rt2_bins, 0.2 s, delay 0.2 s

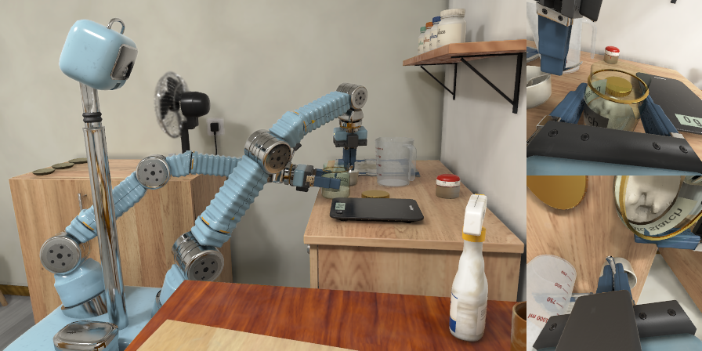R 389 -603 73, 20 3 -98, -22 98 -2, 7. L 286 -567 51, 3 -99 -14, -100 -3 0, 83. Camera -916 -621 341, 95 22 -22, 21 -98 -4

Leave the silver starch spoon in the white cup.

0 128 128 128 128 128 128 177 128 128 128 128 128 128 57
